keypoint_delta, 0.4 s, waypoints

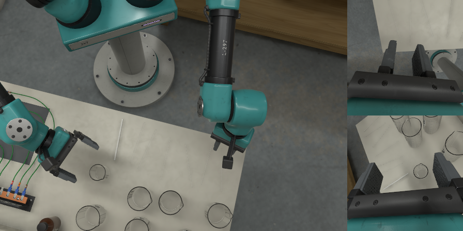R -240 809 65, 72 57 -40, -55 12 -83, 94. L 151 836 107, -11 93 -36, -88 7 46, 32. Camera 1029, 1 97 23, 100 -1 0

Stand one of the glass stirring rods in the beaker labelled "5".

R545563469501494474490477480 L459561439497497491502501502
